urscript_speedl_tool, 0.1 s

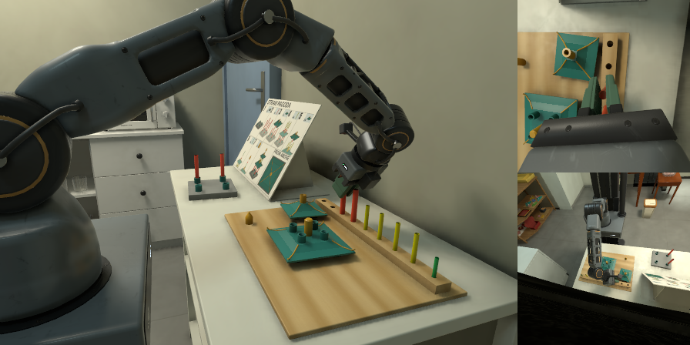R 195 233 708, -28 80 53, 88 -1 48, 11. Base. Camera 320, 0 27 96, 100 0 0

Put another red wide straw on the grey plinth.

speedl(in_tool([0.029, 0.002, -0.037, 0.00, 0.00, 0.00]), a=5)
rq_move(255)
set_base([0.000, 0.000, 0.00])
